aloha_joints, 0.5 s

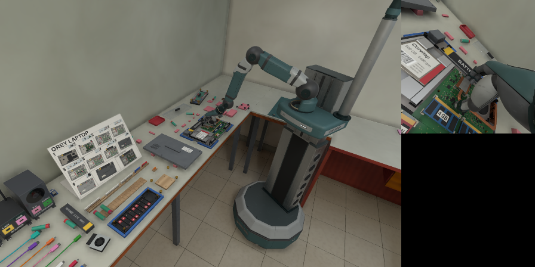R joints 60 63 104 -24 1, 345 -469 833, 1 0 -100, 48 -88 0, 57, tips 16 10 124, 24 83 125, 6 82 125. Torso joints 771. Base. Camera 1159 641 1737, -45 -68 -58, -85 52 5
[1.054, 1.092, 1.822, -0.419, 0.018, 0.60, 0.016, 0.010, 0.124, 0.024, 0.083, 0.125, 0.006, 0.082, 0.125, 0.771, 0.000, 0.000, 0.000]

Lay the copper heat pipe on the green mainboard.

[1.054, 1.093, 1.821, -0.419, 0.018, 0.71, 0.016, 0.005, 0.124, 0.024, 0.088, 0.125, 0.006, 0.087, 0.125, 0.771, 0.000, 0.000, 0.001]
